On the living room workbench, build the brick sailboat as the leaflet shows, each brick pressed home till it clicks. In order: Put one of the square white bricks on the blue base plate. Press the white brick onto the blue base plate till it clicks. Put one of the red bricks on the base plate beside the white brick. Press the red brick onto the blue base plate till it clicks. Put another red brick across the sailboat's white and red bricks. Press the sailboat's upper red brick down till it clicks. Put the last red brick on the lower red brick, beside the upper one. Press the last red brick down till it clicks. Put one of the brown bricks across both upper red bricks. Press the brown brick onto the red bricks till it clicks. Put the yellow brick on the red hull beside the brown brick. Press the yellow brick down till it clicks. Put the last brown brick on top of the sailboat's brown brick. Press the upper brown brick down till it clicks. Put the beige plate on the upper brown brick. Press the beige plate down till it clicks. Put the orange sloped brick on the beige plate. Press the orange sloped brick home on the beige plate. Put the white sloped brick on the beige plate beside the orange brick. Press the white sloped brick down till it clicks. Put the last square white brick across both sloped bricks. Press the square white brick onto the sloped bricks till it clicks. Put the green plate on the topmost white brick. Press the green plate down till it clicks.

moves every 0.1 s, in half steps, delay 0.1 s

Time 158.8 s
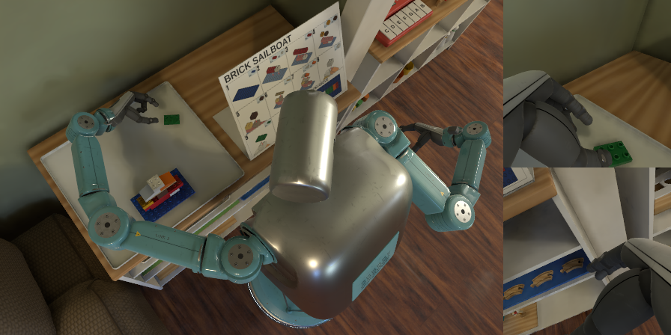C569 R637774377425555463485540591096t515488623i521606624m504606625e645737310 L440749388577564507509500400023t515479624i515426626m506456574e431720294

hold
hold
L510510500
L520520501
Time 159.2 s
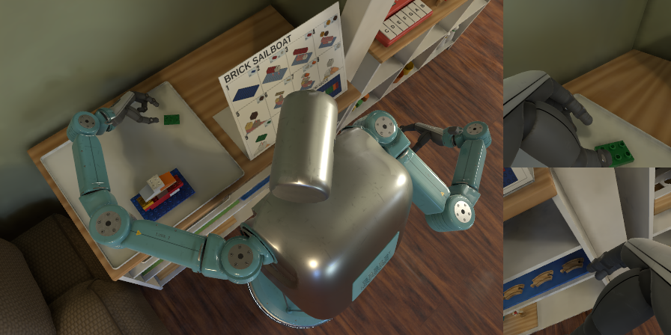C569 R637774377425555464485540591096t515488623i521606624m504606625e645737310 L440749388576564507509500400023t515479624i515426626m506456574e431720295

L531532501
L533538503
L525538502
L514530502
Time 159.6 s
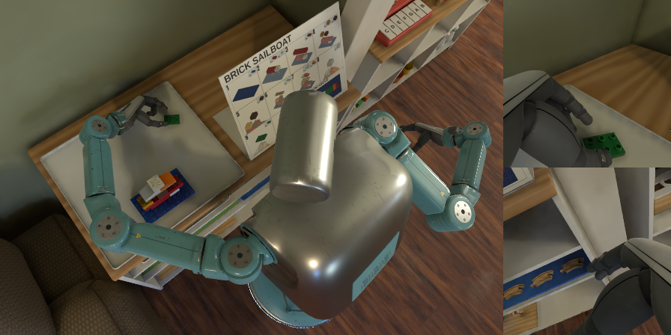C569 R637774377425555464485540591096t515488623i521606624m504606625e645737310 L447756389576564507508500400023t515479624i515426626m506456574e431723293

L506516501
hold
L500500500500498500500
hold
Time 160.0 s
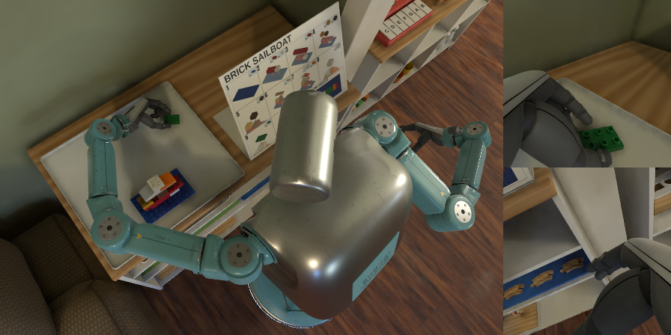C569 R637774377425555464485540591096t515488623i521606624m504606625e645737310 L448759389576564507509500400023t515479624i515426626m506456574e431725293

hold
Lt500495500i500506500
hold
Li500506500
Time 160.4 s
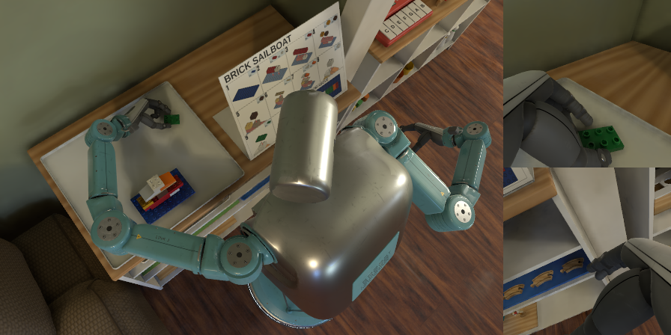C569 R637774377425555464485540591096t515488623i521606624m504606625e645737310 L448759389576564507509500400019t515477624i515429626m506456574e431725292

Lt500496500i500507500
Li500507500
Lt500496500i500504499
Lt500499500i501504499
